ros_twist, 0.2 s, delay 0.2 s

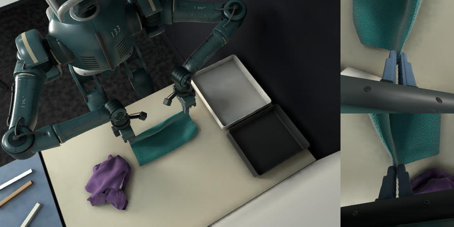R 379 -61 821, 21 0 -98, 98 -1 21, 6. L 375 207 822, 22 -1 -98, -98 0 -22, 6. Base. Camera 747 -44 1807, -36 17 -92, 47 88 -2

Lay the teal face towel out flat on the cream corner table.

right_twist: {linear: {x: -0.085, y: 0.003, z: -0.065}, angular: {x: 0.00, y: 0.00, z: 0.00}}
right_gripper: {position: 0.007}
left_twist: {linear: {x: -0.086, y: -0.001, z: -0.062}, angular: {x: 0.00, y: 0.00, z: 0.00}}
left_gripper: {position: 0.007}
cmd_vel: {linear: {x: 0.000, y: 0.000}, angular: {z: 0.00}}
